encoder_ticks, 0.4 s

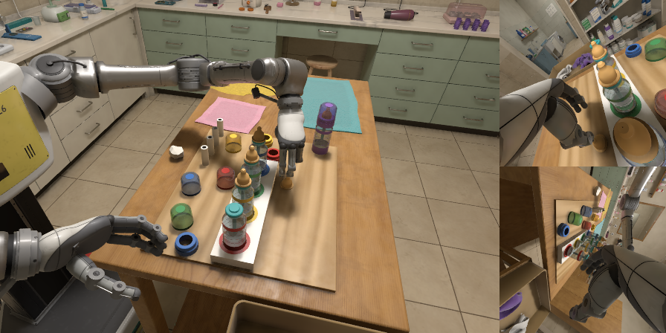R joints 73 81 -73 137 39 -27 -22, 619 -150 1052, 90 10 -42, -18 97 -16, 78, tips 11 4 134, 25 98 136, 6 98 135, -11 99 131. L joints 66 55 -39 78 98 -79 -35, 746 286 970, 3 0 -100, -39 92 -1, 49, tips 13 -18 134, 26 -83 136, 7 -83 135, -11 -44 71. Torso joints 624. Base. Camera 858 -357 1499, -24 73 -64, 94 33 2
2875,2970,1217,3601,2491,1737,1794,78,11,4,134,25,98,136,6,98,135,-11,99,131,2796,2675,1610,2937,3161,1154,1648,49,13,-18,134,26,-83,136,7,-83,135,-11,-44,71,624,0,0,2048

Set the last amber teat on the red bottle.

2872,2970,1218,3602,2488,1737,1796,78,11,4,134,25,97,136,6,98,135,-11,99,131,2792,2656,1597,2842,3174,1146,1568,48,13,-18,134,26,-83,136,7,-83,135,-11,-44,71,626,0,0,2048
